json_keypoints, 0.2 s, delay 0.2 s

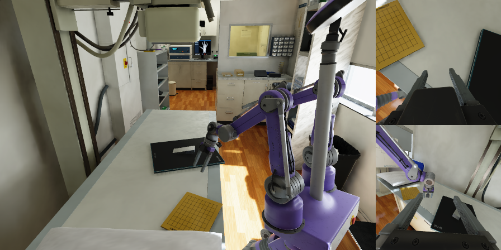R 361 -134 354, 23 96 -15, 97 -21 13, 80. L 394 240 93, 10 42 -90, 99 -5 9, 56. Camera -346 917 775, 71 -58 -39, -63 -77 -1
{"right": {"points": [333.2, -248.9, 372.9, 312.9, -123.0, 347.7, 409.7, -144.5, 361.1]}, "left": {"points": [381.9, 189.8, 201.6, 432.0, 237.9, 96.7, 356.5, 241.5, 89.7]}}

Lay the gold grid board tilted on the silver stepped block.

{"right": {"points": [340.9, -153.4, 340.1, 301.5, -33.7, 308.0, 401.1, -42.9, 307.5]}, "left": {"points": [302.6, 244.6, 192.2, 342.4, 301.0, 87.0, 268.6, 285.8, 78.2]}}
